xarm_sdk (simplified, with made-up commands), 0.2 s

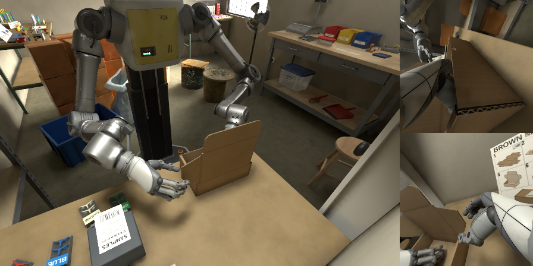R 669 -172 145, 8 86 -50, 100 -10 -1, 48, tips 13 19 134, 25 83 135, 6 83 135, -11 84 131. L 632 37 18, 61 -13 -78, 12 99 -7, 66, tips 12 -10 134, 22 -91 136, 6 -92 135, -12 -93 131. Base. Camera 1011 -331 618, -65 43 -63, 53 85 3
right.set_servo_cartesian([668.9, -172.2, 145.1, -179.4, -60.1, 83.9])
right.set_gripper_position(394)
right.move_thumb(13.4, 19.0, 133.6)
right.move_index(25.0, 82.9, 135.1)
right.move_middle(6.2, 83.4, 134.9)
right.move_ring(-11.4, 83.5, 131.4)
left.set_servo_cartesian([632.2, 37.0, 18.4, -174.8, 38.6, 176.4])
left.set_gripper_position(541)
left.move_thumb(11.9, -9.5, 133.8)
left.move_index(22.4, -91.1, 135.5)
left.move_middle(6.5, -92.3, 135.4)
left.move_ring(-11.6, -93.1, 130.9)
base.move(0.0, 0.0, 0.0)

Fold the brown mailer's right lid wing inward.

right.set_servo_cartesian([651.1, -154.6, 144.4, -180.4, -59.6, 85.3])
right.set_gripper_position(396)
right.move_thumb(13.2, 18.7, 133.5)
right.move_index(24.9, 82.8, 135.1)
right.move_ring(-11.5, 84.1, 131.3)
left.set_servo_cartesian([632.7, 38.7, 8.4, -176.9, 38.0, 175.6])
left.set_gripper_position(549)
left.move_thumb(11.9, -9.6, 133.8)
left.move_index(28.6, -94.0, 135.9)
left.move_middle(6.5, -92.4, 135.4)
left.move_ring(-11.5, -93.2, 130.9)
